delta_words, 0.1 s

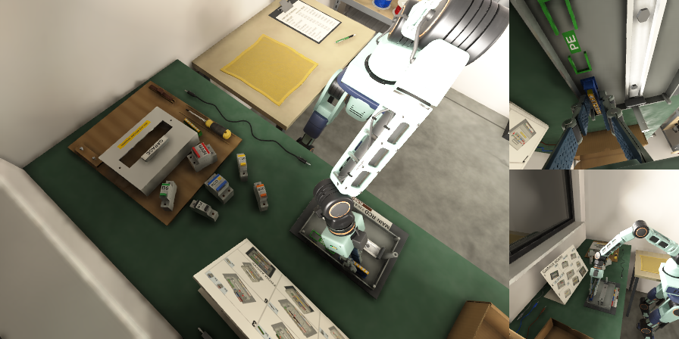R 319 713 54, 45 81 -39, 63 2 78, 20. Base. Camera 755, 5 91 42, 100 -6 0

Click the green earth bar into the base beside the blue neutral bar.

R up 12 B500500500
